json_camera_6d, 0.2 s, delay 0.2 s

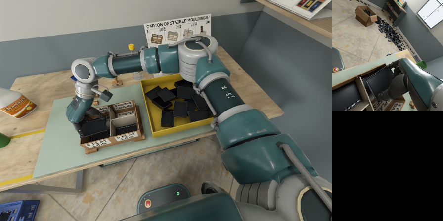R -293 56 508, 0 55 83, -67 62 -41, 54, tips 14 1 126, 22 96 127, 6 44 74, -10 40 66, -21 39 60. Base. Camera 577, 0 -56 -83
{"arm": {"position": [-0.293, 0.056, 0.508], "rotation": [0.743, 0.559, -0.369, -0.670, 0.619, -0.410], "gripper": 0.054, "thumb": [0.014, 0.001, 0.126], "index": [0.022, 0.096, 0.127], "middle": [0.006, 0.044, 0.074], "ring": [-0.010, 0.040, 0.066], "little": [-0.021, 0.039, 0.060]}, "base": [0.000, 0.000, 0.000]}

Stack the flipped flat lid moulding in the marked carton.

{"arm": {"position": [-0.289, 0.073, 0.521], "rotation": [0.682, 0.606, -0.410, -0.731, 0.571, -0.373], "gripper": 0.065, "thumb": [0.013, -0.007, 0.124], "index": [0.023, 0.103, 0.125], "middle": [0.006, 0.044, 0.075], "ring": [-0.010, 0.041, 0.066], "little": [-0.021, 0.040, 0.059]}, "base": [0.000, 0.000, 0.000]}
